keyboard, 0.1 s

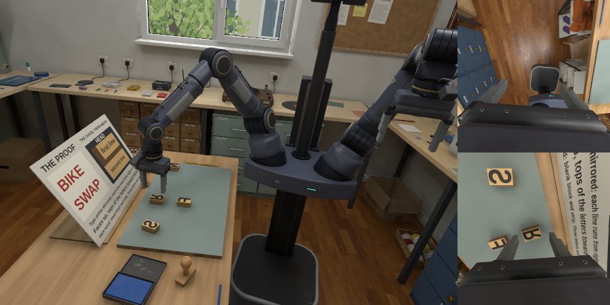R -219 579 825, 0 100 1, -96 0 28, 64. L 464 252 628, 0 100 0, -96 0 28, 110. Base. Camera 667, 4 45 89, 100 -8 0

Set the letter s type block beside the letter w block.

R> d3 s24 e1
